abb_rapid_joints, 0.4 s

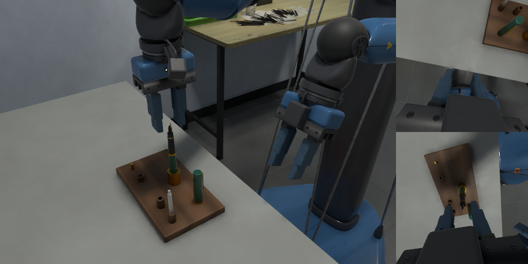R joints -23 26 78 0 -104 119, 549 -17 164, 0 0 -100, -99 11 0, 34. L joints -14 -17 114 -6 -73 13, 414 153 99, 41 -1 -91, -3 -100 0, 36. Torso joints 754. Base. Camera 806 441 473, -48 -69 -54, -81 59 -3
T_ROB_R: MoveAbsJ [-22.9,26.0,77.9,0.2,-103.8,119.0], vmax, fine, tool0;
T_ROB_R: g_MoveTo 33.6;
T_ROB_L: MoveAbsJ [-14.2,-16.9,114.1,-5.6,-73.3,13.0], vmax, fine, tool0;
T_ROB_L: g_MoveTo 36.3;
Set_torso [753.5];
Set_base [0.0,0.0,0.0];

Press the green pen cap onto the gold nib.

T_ROB_R: MoveAbsJ [-27.1,21.7,86.9,-1.7,-100.9,89.0], vmax, fine, tool0;
Set_base [-0.1,0.0,0.0];
